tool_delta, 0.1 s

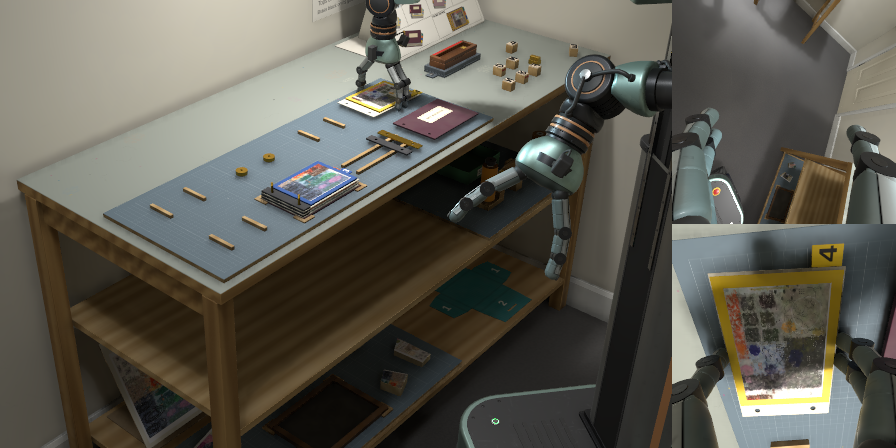R 117 984 2132, 1 100 -1, 74 -1 -68, 107, tips 0 -65 146, 12 59 147, -12 59 147. L 236 726 1121, -50 77 -40, -87 -40 30, 126, tips 0 75 145, 12 -74 147, -12 -74 147. Base. Camera 1008, 1 53 85, 100 -1 0

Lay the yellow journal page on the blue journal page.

R500500498499500500485t500511502i500494501m500492501 L500500500 B500500500
